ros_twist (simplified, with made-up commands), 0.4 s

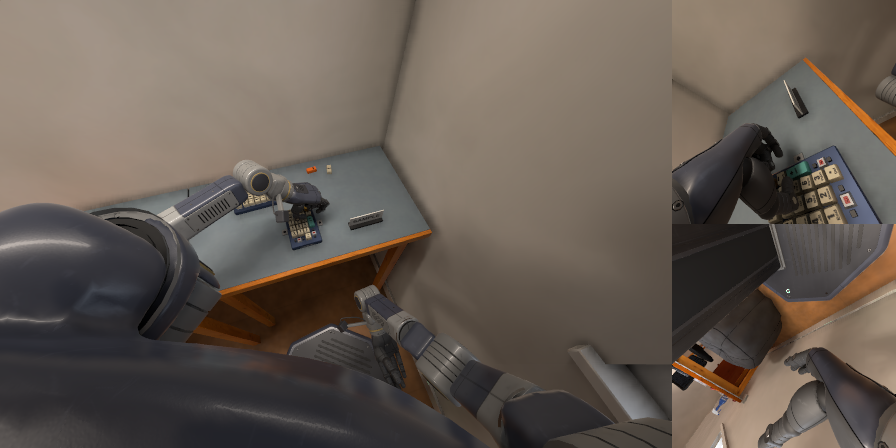R 109 -148 656, -73 -62 27, -19 -19 -96, 96, tips 15 -12 123, 21 106 124, 4 106 125, -13 107 122, -28 104 102. L 438 229 840, 0 -1 -100, -71 71 0, 17, tips 16 -24 108, 17 -70 108, 7 -42 71, -10 -41 64, -21 -39 58. Base. Camera 97 25 1438, 48 18 -86, 34 -94 0

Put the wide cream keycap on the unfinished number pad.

right_twist: {linear: {x: -0.002, y: 0.000, z: 0.000}, angular: {x: 0.00, y: 0.00, z: 0.00}}
right_gripper: {position: 0.096}
right_thumb: {thumb_x: 0.000, thumb_y: 0.000, thumb_z: 0.000}
right_index: {index_x: 0.000, index_y: 0.000, index_z: 0.000}
right_middle: {middle_x: 0.000, middle_y: 0.000, middle_z: 0.000}
right_ring: {ring_x: 0.000, ring_y: 0.000, ring_z: 0.000}
right_little: {little_x: 0.000, little_y: 0.000, little_z: 0.000}
left_twist: {linear: {x: 0.228, y: 0.035, z: -0.007}, angular: {x: -0.03, y: -0.04, z: 1.23}}
left_gripper: {position: 0.030}
left_thumb: {thumb_x: 0.002, thumb_y: 0.005, thumb_z: -0.002}
left_index: {index_x: 0.000, index_y: 0.000, index_z: 0.000}
left_middle: {middle_x: -0.002, middle_y: -0.005, middle_z: 0.006}
left_ring: {ring_x: 0.000, ring_y: -0.003, ring_z: 0.001}
left_little: {little_x: 0.000, little_y: 0.000, little_z: 0.000}
cmd_vel: {linear: {x: 0.000, y: 0.000}, angular: {z: 0.000}}
